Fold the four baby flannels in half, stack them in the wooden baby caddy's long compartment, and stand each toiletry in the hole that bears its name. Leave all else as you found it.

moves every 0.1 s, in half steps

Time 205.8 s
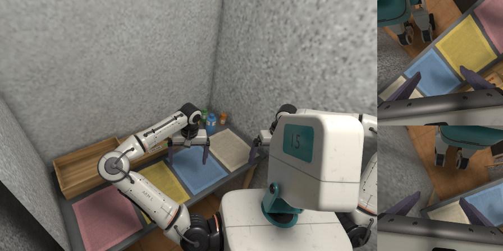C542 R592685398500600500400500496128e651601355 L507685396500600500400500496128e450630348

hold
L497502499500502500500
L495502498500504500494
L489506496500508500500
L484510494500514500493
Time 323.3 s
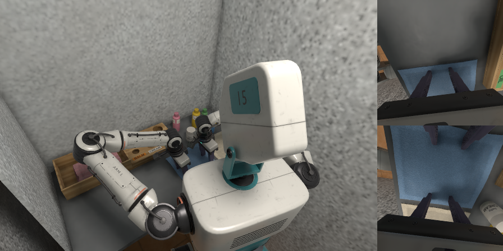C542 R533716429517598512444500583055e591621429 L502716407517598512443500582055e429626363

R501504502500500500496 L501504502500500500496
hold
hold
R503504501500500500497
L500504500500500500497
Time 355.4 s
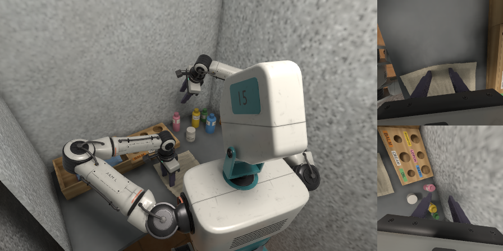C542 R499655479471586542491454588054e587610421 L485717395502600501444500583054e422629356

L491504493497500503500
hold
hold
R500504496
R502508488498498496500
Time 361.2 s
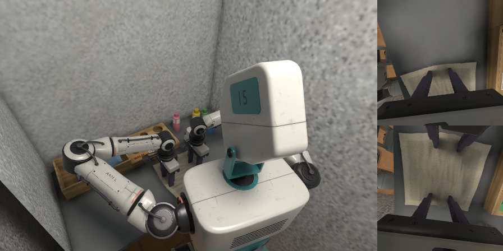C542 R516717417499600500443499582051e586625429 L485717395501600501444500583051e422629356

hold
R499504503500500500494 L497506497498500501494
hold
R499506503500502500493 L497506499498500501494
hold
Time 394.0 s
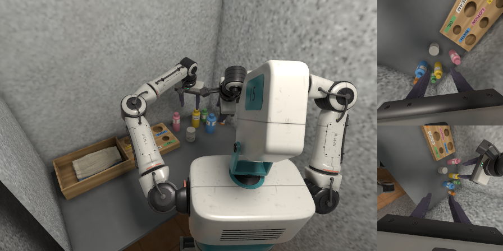C542 R537636422501587550500450587056e611586382 L510668474508596527404500527066e457616399

L502502504502500499500
L506506508506502498500
L508512514510502498500
L511518521515504495500
L516524526517504495500
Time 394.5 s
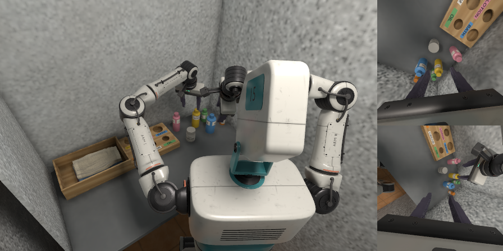C542 R538636422501587550500450587056e611586382 L512670477510594534404500529066e455618399

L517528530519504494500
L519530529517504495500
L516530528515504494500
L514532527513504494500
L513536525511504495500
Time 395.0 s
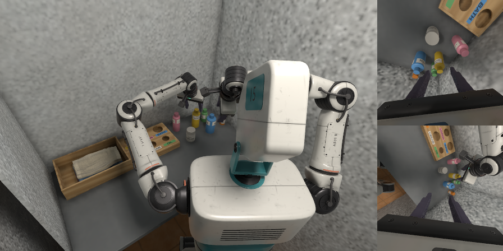C542 R538636422501587550500450587056e611586382 L516679485517587547406500533066e452624400

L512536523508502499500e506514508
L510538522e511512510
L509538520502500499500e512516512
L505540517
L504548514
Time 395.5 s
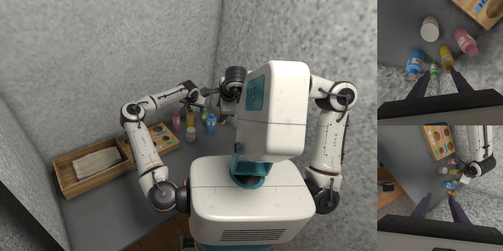C542 R538636422501586550500450586056e611586382 L519686491518584551406500534066e454627403

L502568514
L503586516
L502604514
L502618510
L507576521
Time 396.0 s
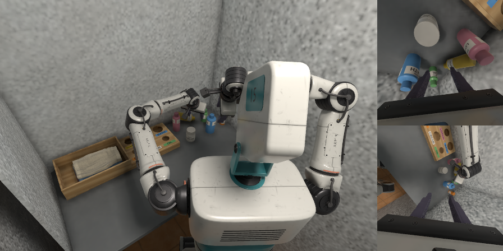C542 R538637423501587550500450587056e612586382 L520701496516585551406498533066e458634407

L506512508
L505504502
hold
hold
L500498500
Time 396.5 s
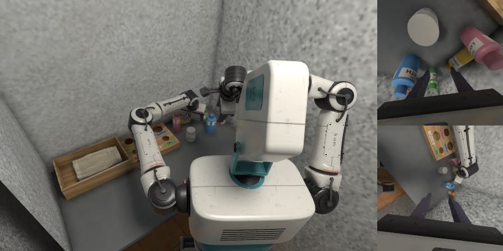C542 R538636422501587550500450587056e611586382 L521704497518585550406500534066e459637408

hold
L500500500
L499496498
L499490498
L499482498e501484497
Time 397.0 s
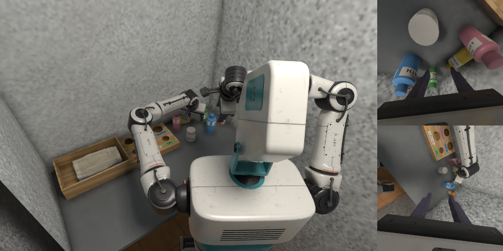C542 R538636422501587550500450587056e611586382 L521702497518585550406500534066e459636408

L501474497
L500468496
L499466494
L497464493
L497462493
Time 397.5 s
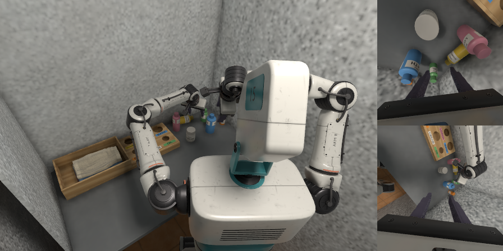C542 R538636422501587550500450587056e611586382 L521694496518585550406500534066e458632406

L496464491
L497464488
L496466486
L491468484
L486470482500496500500e487478486
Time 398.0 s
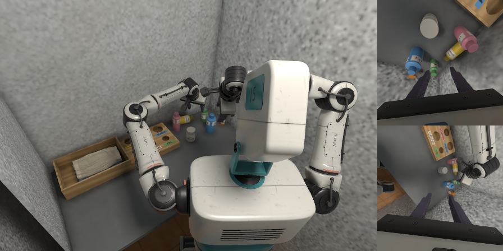C542 R538636422501587550500450587056e611586382 L519684492518585550406500534066e456627404

L483474481500494500504e487476484
L479480481498490501500
L474484481498486501506
L470488480500484500500
L468490481500484500508
